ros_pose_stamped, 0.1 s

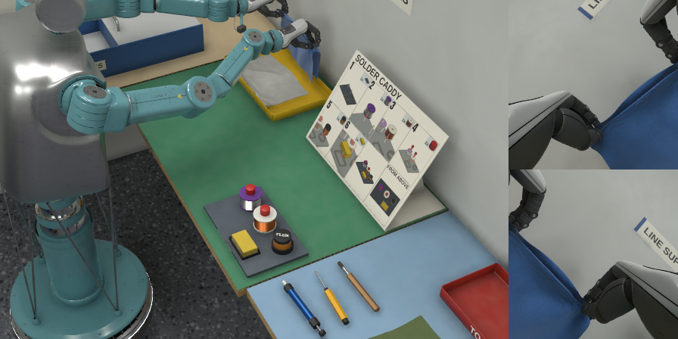R 826 -47 188, 71 -2 -71, 71 -1 71, 0, tips 15 33 125, 21 47 124, 3 49 125. L 828 146 188, 70 -1 -71, -71 1 -70, 0, tips 16 -42 123, 21 -57 125, 4 -56 125. Base. Camera -249 -1717 1475, 34 66 -67, 88 -47 0
right_pose: {position: {x: 0.8259, y: -0.0470, z: 0.1882}, orientation: {x: 0.659, y: 0.647, z: 0.268, w: 0.274}}
right_gripper: {position: 0.0000}
right_thumb: {thumb_x: 0.0153, thumb_y: 0.0334, thumb_z: 0.1245}
right_index: {index_x: 0.0207, index_y: 0.0470, index_z: 0.1244}
right_middle: {middle_x: 0.0034, middle_y: 0.0487, middle_z: 0.1251}
left_pose: {position: {x: 0.8282, y: 0.1456, z: 0.1875}, orientation: {x: -0.650, y: 0.658, z: -0.271, w: 0.267}}
left_gripper: {position: 0.0000}
left_thumb: {thumb_x: 0.0161, thumb_y: -0.0420, thumb_z: 0.1227}
left_index: {index_x: 0.0207, index_y: -0.0570, index_z: 0.1250}
left_middle: {middle_x: 0.0039, middle_y: -0.0564, middle_z: 0.1246}
base: {forward: 0.0000, left: 0.0000, turn_left: 0.000}

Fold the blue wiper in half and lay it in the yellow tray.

right_pose: {position: {x: 0.8258, y: -0.0476, z: 0.1876}, orientation: {x: 0.659, y: 0.647, z: 0.268, w: 0.274}}
right_thumb: {thumb_x: 0.0168, thumb_y: 0.0496, thumb_z: 0.1195}
right_index: {index_x: 0.0198, index_y: 0.0385, index_z: 0.1207}
right_middle: {middle_x: 0.0040, middle_y: 0.0446, middle_z: 0.1231}
left_pose: {position: {x: 0.8283, y: 0.1456, z: 0.1883}, orientation: {x: -0.650, y: 0.658, z: -0.271, w: 0.268}}
left_thumb: {thumb_x: 0.0162, thumb_y: -0.0498, thumb_z: 0.1198}
left_index: {index_x: 0.0202, index_y: -0.0487, index_z: 0.1220}
left_middle: {middle_x: 0.0042, middle_y: -0.0548, middle_z: 0.1240}
